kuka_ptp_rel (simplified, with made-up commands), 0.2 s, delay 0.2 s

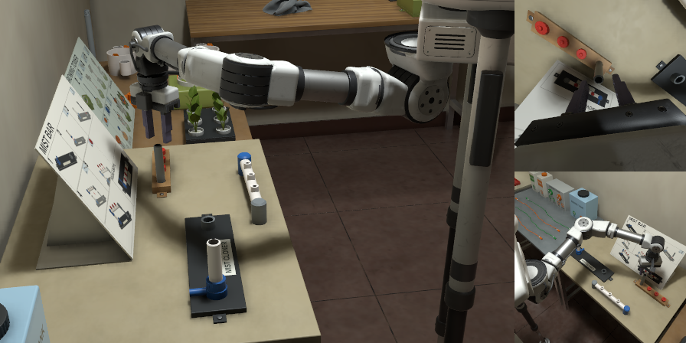R joints -39 102 94 84 77 88 67, 817 -35 139, 0 0 -100, -93 37 0, 44. Torso joints 635. Base. Camera 206 1382 803, 23 -86 -45, -97 -24 -3

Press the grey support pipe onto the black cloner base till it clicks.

PTP_REL {A1 0.33, A2 -1.46, A3 1.30, A4 -0.29, A5 1.28, A6 -1.39, A7 0.13}
